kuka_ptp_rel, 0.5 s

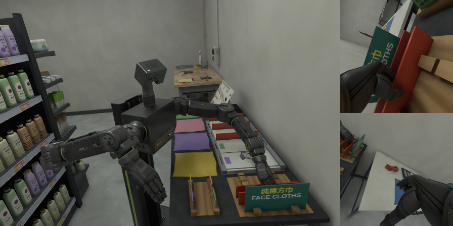R joints 68 112 -43 121 102 -72 16, 358 -442 317, 0 0 -100, 100 0 0, 81, tips 13 -10 103, 18 89 104, 3 90 105, -11 90 102, -24 88 86. L joints 81 25 -96 74 83 -35 -33, 642 36 57, 37 9 -93, -25 97 0, 15, tips 13 -26 105, 18 -53 105, 3 -53 105, -11 -53 102, -24 -55 92. Torso joints 684. Base. Camera 724 -842 782, -51 78 -37, 85 51 -10

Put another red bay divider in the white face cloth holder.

L: GRIP(3.6)
L: SET_thumb({thumb_x 0.0, thumb_y -5.9, thumb_z 0.0})
L: SET_index({index_x 0.0, index_y 5.0, index_z 0.3})
L: SET_middle({middle_x 0.0, middle_y 5.3, middle_z 0.3})
L: SET_ring({ring_x 0.0, ring_y 4.1, ring_z 0.0})
L: SET_little({little_x 0.0, little_y 6.6, little_z 0.0})
